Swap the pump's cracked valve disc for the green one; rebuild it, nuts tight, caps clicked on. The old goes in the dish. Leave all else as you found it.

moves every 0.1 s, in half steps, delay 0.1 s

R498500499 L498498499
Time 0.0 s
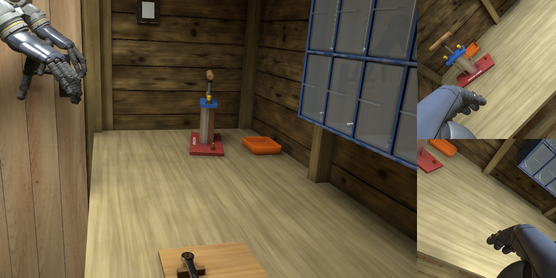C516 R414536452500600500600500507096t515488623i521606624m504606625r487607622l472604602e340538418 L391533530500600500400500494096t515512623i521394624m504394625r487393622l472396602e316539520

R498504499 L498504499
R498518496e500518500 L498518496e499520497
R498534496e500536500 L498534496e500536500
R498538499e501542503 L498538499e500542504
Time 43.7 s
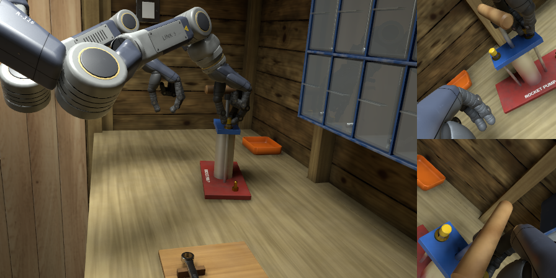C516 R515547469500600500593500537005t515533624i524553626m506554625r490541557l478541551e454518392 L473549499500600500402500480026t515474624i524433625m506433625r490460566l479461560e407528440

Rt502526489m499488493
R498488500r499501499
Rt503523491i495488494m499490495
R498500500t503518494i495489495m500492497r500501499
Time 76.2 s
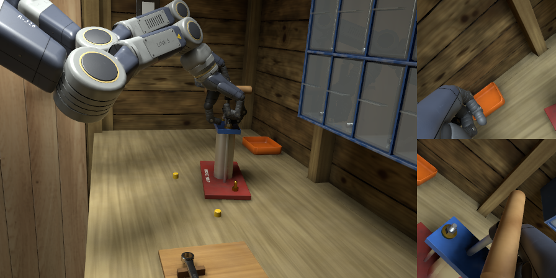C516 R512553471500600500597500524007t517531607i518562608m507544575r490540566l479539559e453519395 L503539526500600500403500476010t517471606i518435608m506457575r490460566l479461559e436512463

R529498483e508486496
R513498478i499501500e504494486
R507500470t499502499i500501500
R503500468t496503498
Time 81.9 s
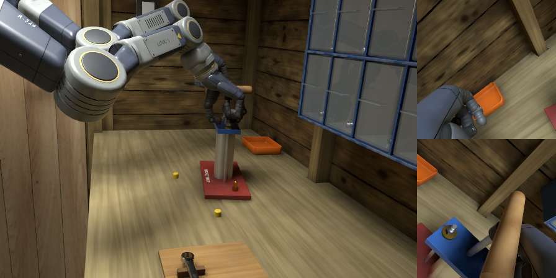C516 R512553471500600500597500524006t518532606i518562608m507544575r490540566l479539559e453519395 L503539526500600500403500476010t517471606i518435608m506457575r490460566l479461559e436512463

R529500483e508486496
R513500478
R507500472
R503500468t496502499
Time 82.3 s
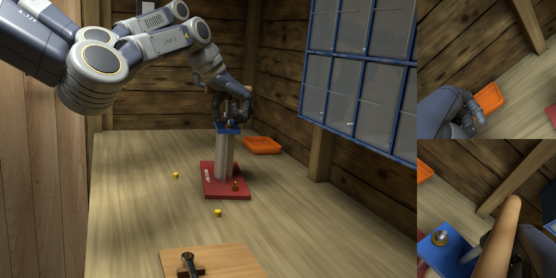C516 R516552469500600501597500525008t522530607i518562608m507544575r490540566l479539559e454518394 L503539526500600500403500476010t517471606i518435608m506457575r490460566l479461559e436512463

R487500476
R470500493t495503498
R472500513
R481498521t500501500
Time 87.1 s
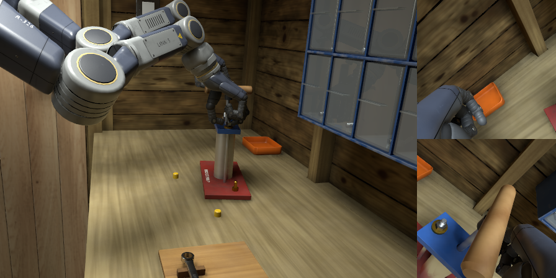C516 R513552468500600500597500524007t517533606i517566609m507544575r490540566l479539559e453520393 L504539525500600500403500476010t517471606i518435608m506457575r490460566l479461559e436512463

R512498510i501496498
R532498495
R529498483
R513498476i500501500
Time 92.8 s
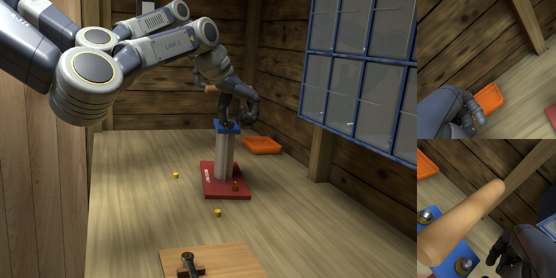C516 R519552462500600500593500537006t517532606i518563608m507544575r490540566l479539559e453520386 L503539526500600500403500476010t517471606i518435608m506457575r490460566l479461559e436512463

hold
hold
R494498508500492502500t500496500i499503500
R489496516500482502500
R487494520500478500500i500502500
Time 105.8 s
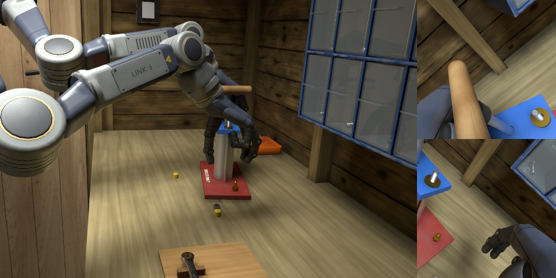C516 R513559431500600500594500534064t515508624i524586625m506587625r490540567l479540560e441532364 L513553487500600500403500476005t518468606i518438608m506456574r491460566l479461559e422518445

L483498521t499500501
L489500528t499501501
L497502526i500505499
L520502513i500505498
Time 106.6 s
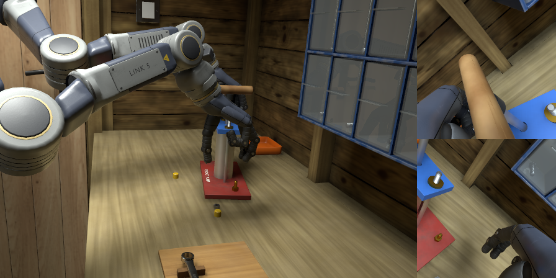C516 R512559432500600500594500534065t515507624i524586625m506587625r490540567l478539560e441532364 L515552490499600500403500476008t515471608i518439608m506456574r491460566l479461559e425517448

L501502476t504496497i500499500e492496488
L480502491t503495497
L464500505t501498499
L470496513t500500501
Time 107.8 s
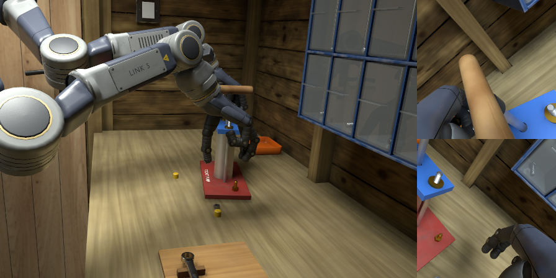C516 R512559432500600500594500534065t515507624i524586625m506587625r490540567l478539560e441532364 L515552490499600500403500476008t515471608i518439608m506456574r491460566l479461559e425517448

L501502476t504496497i500499500
L480500491t502495497e485504483
L464500505t501498499
L469496515
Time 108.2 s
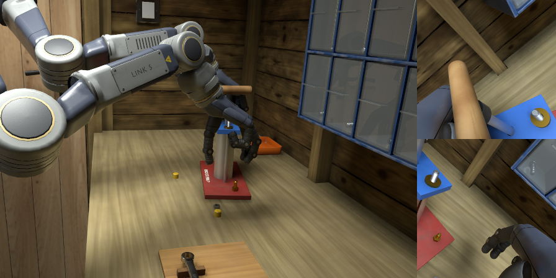C516 R513559431500600500594500534065t515507624i524586625m506587625r490540567l478539560e441533364 L513553487500600500403500476005t518467606i518438608m506456574r491460566l479461559e422518444

L483498521t499501500
L489500528t499501500i500503499
L499502526t499501501
L520500513i501505499
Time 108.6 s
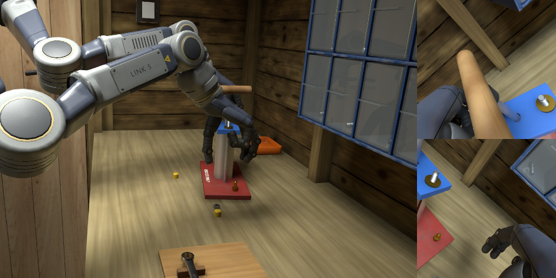C516 R512559431500600500594500534065t515507624i524586625m506587625r490540567l478539560e441533364 L511553491500600500403500476006t518468606i518436608m506456574r491460566l479461559e423519446

L532498497i500504499
L522498487i500501500
L513500478t501497498
L511502472t503496497i500499500
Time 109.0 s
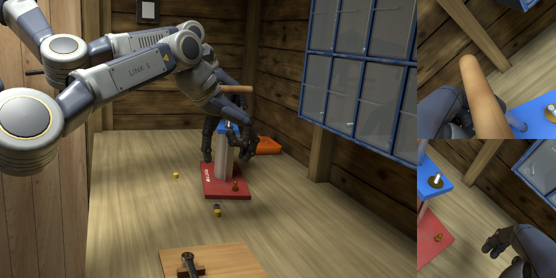C516 R512559432500600500594500534065t515507624i524586625m506587625r490540567l478539560e441532364 L515552490499600500403500476008t514471608i518439608m506456574r491460566l479461559e425517448

L509502474t504496497
L506500488t503495497
Lt501498499
hold
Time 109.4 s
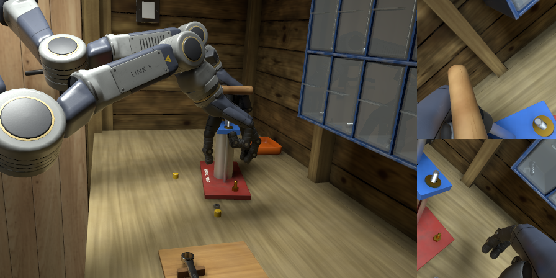C516 R513559431500600500594500534065t515507624i524586625m506587625r490540567l478539560e441532364 L517553487500600500403500476004t519467605i518438608m506456574r491460566l479461559e424517447

hold
Lt499501501
hold
L482498501t499501501e492500492
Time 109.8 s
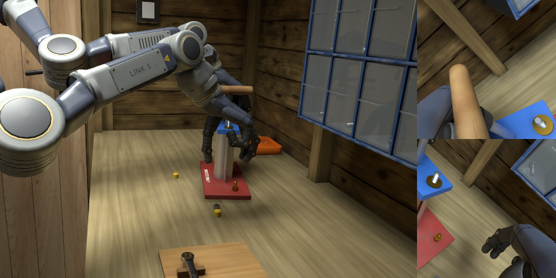C516 R512559431500600500594500534065t515507624i524586625m506587625r490540567l478539560e441533364 L517553487500600500403500476005t518467606i518438608m506456574r491460566l479461559e424517447

L462498505e481508483
L464498511t500501500e484510489
L479500517
L489500528
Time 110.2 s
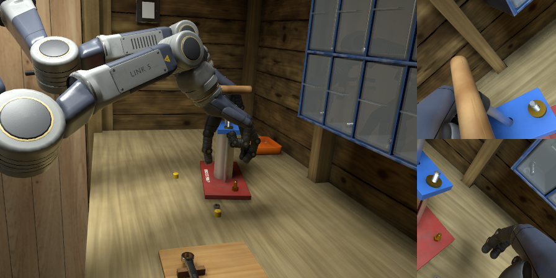C516 R512559431500600500594500534065t515507624i524586625m506587625r490540567l478539560e441533364 L512552487500600500403500477007t518468606i518436608m506456574r491460566l479461559e421519444

L491502536
L505500534i499503499
L523502519
L528498493
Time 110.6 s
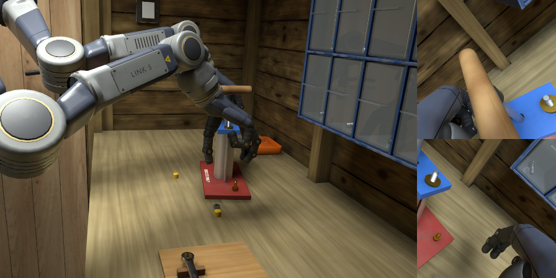C516 R512559432500600500594500534065t515507624i524586625m506587625r490540567l478539560e441533364 L514553492499600500403499476007t518469606i518438608m506456574r491460566l479461559e424518447

L517498481t500499500
L511498474i500499500
L509498472t502497498
L493500484t503496498
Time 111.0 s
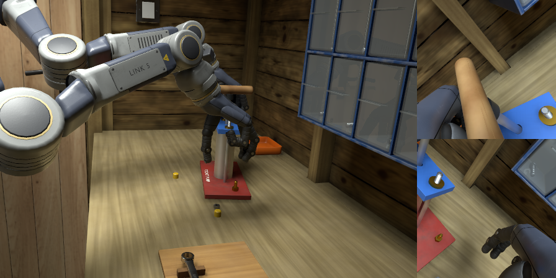C516 R512559432500600500594500534065t515507624i524586625m506587625r490540567l478539560e441533364 L516552487500600500403500476008t517470607i518438608m506456574r491460566l479461559e424517447

L466500499e481508483
L464498511t500499500e484506487
L477498519t499501500
L489498526i500502500
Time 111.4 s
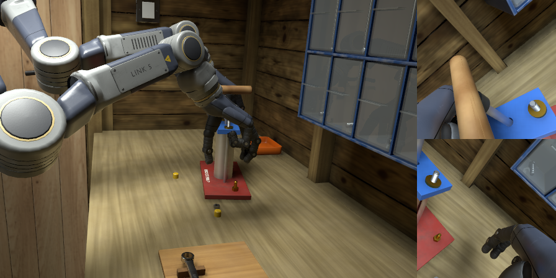C516 R512559431500600500594500534065t515507624i524586625m506587625r490540567l478539560e441533364 L512552487500600500403500477006t518467606i518435608m506456574r491460566l479461559e421519444

L491500536
L507500530i500505499
L528500509i500505498
L528498489i500502499
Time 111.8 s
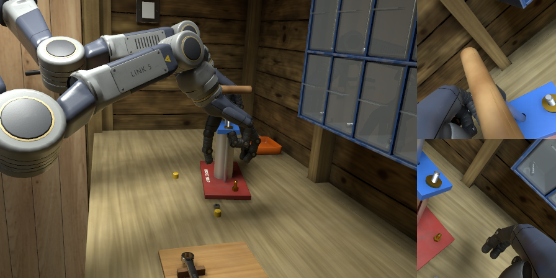C516 R512559432500600500594500534065t515507624i524586625m506587625r490540567l478539560e441533364 L514553492499600500403500476007t517469606i518438608m506456574r491460566l479461559e425518447

L515498481i500500499
L511500472t503497499i500499500
L509502468
L493500480t505496498
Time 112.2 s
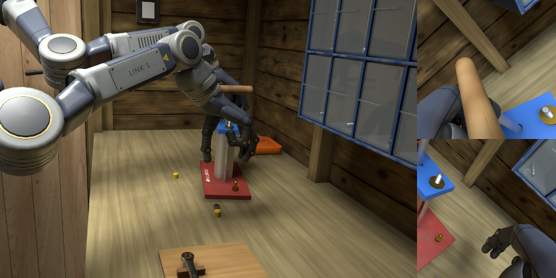C516 R512559432500600500594500534065t515507624i524586625m506587625r490540567l478539560e441532364 L516553487500600500403500476008t517470607i518438607m506456574r491460566l479461559e424517447

L468498499e481508483
L464498513t501499499e484506489
L477498519t499501500
L489498526
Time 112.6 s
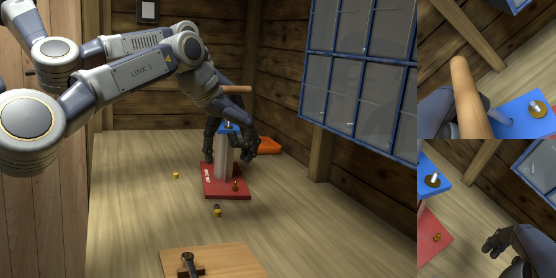C516 R512559431500600500594500534065t515507624i524586625m506587625r490540567l478539560e440532364 L512552487500600500403500477006t519467606i518436608m506456574r491460566l479461559e421519444

L491500536
L505500530i499504499
L528500511i500505499
L530498491
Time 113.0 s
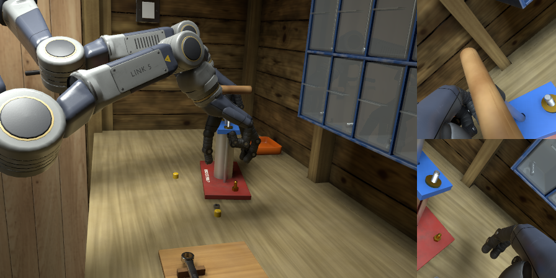C516 R512559432500600500594500534065t515507624i524586625m506587625r490540567l478539560e441532364 L514553492499600500403499476007t518470606i518438608m506456574r491460566l479461559e424518447

L517498481i500501500
L509498474t501497499i500499500
L507500470t503496499
L491500482
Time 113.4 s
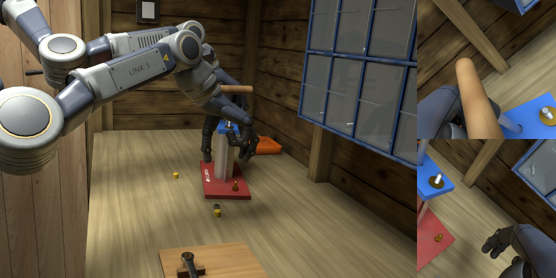C516 R512559432500600500594500534065t515507624i524586625m506587625r490540567l478539560e440532364 L516552487500600500403500476007t517470607i518438608m506456574r491460566l479461559e424517447

L468500499t501497498e483508483
L466500513t500499499e486506488
L477498519t500501500
L489498524
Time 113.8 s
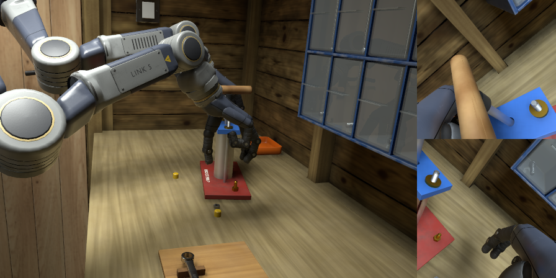C516 R512559431500600500594500534065t515507624i524586625m506587625r490540567l478539560e441532364 L512552488500600500403500477006t518467606i518435609m506456574r491460566l479461559e422519444

L493500528i500504499
L507500518
L528500505i500505498
L528498491i500502499
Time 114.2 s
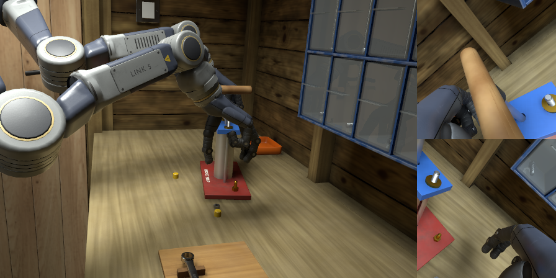C516 R512559432500600500594500534065t515507624i524586625m506587625r490540567l478539560e441533364 L514553492499600500403499476006t518469606i518438608m506456574r491460566l479461559e424518447

L517498483t500499500i500499500
L511498474
L509500470t503497498
L509500480
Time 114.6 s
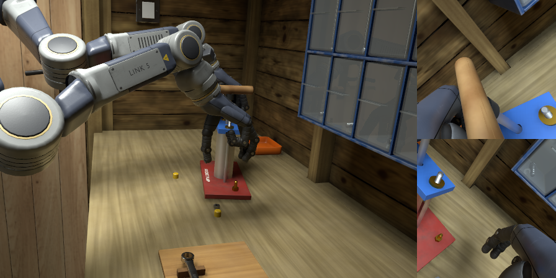C516 R512559432500600500594500534065t515507624i524586625m506587625r490540567l478539560e441532364 L516553487500600500403500476007t518470607i518438608m506456574r490460566l479461559e424517447

Lt501497498
Lt500499500
hold
hold
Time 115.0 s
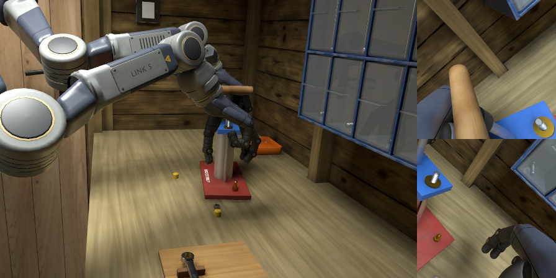C516 R512559432500600500594500534065t515507624i524586625m506587625r490540567l478539560e441533364 L517553487500600500403500476005t518467606i518438608m506456574r491460566l479461559e424517447

Lt499501500
L490498500
L470498503
L460498509
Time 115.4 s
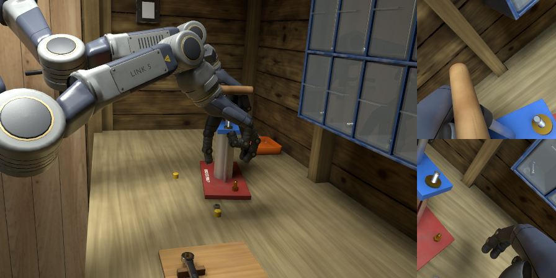C516 R512559431500600500594500534065t515507624i524586625m506587625r490540567l478539560e441533364 L514552487500600500403500476006t517468606i518438608m506456574r491460566l479461559e423518445

L471500515e492504494
L487500522i500501500
L491500532
L497500534i499504499
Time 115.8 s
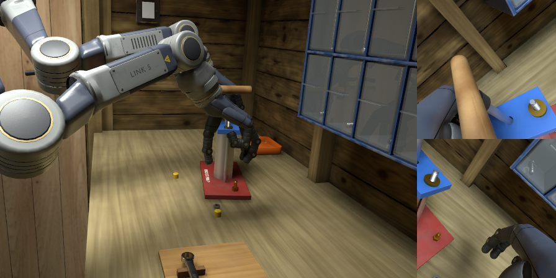C516 R513559431500600500594500533065t515507624i524586625m506587625r490540567l478539560e441533364 L512552489500600500403500477007t517468606i518435609m506456574r491460566l479461559e422519445

L515500521
L530498499i500504499
L523498485i500501500
L511500476i500499500
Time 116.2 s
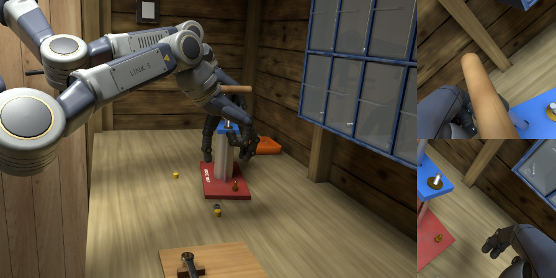C516 R512559432500600500594500534065t515507624i524586625m506587625r490540567l478539560e441533364 L515552491499600500403499476007t515470607i518439608m506456574r491460566l479461559e425517448

L509500472t503498499i500499500
L503500474t504497499
L480498491t503497498
L464498507t501499500
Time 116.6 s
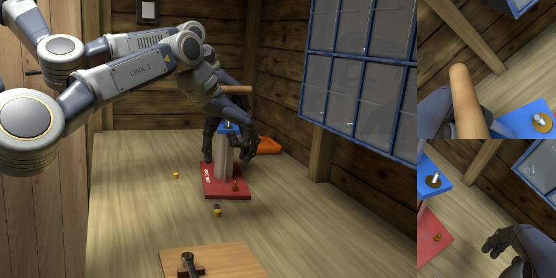C516 R513559431500600500594500534065t515507624i524586625m506587625r490540567l478539560e441533364 L515553487500600500403500476005t518468606i518438608m506456574r491460566l479461559e423518445

L469498515e490502494
L483498521t499501500
L491500528
L499500528
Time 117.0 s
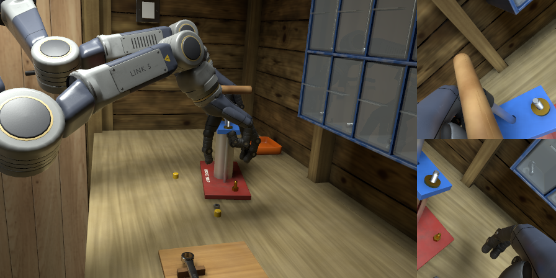C516 R512559431500600500594500534065t515507624i524586625m506587625r490540567l478539560e440532364 L511552489500600500403500477008t518468606i518434609m506456574r491460566l479461559e422519445

L518500515i500505498
L530498497i500504498
L523498485i500501500
L513498478t501498500
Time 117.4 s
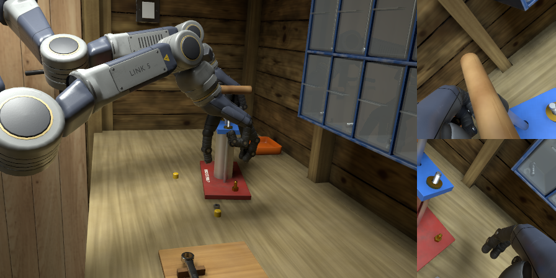C516 R512559432500600500594500534065t515507624i524586625m506587625r490540567l478539560e440532364 L515552491499600500403499476008t516470607i518439607m506456574r491460566l479461559e425517448

L511500472
L501500478t502497499
L478498493t501496498
L462498507t500499499
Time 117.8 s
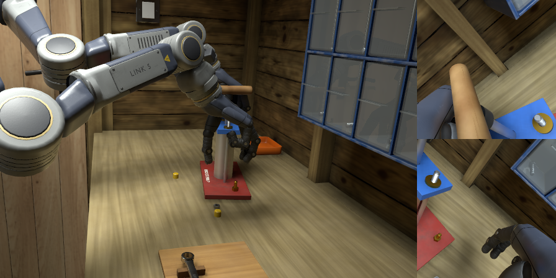C516 R513559431500600500594500534065t515507624i524586625m506587625r490540567l478539560e440532364 L515552487500600500403500476005t518468606i518438608m506456574r491460566l479461559e423518446

L469498515
L485498520e504498502
L489500530i500502499e510496506
L497500526i500504498e514496510
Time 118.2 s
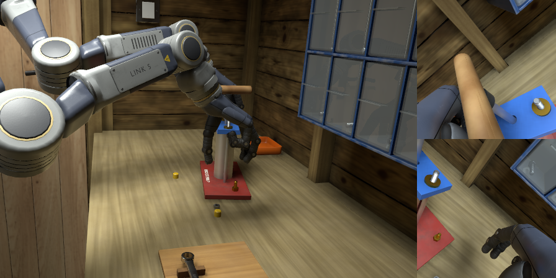C516 R512559431500600500594500534065t515507624i524586625m506587625r490540567l478539560e440532364 L511552490500600500403500477007t518468606i517434609m506456574r491460566l479461559e422519445

L518500515e521490517
L532498497i501504498e522484515
L525498485i500501500
L511498478
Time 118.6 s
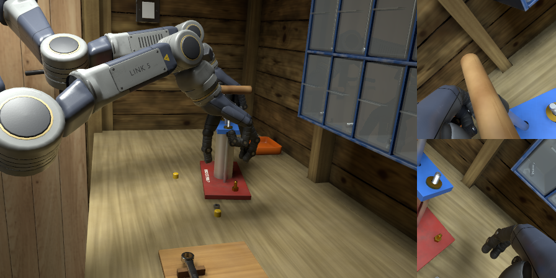C516 R512559432500600500594500534065t515507624i524586625m506587625r490540567l478539560e440532364 L515552491499600500403499476007t516470607i518439607m506456574r491460566l479461559e425517447

L509500472
L501500478t502497499
L478498495t500498499i500499500
L462498507
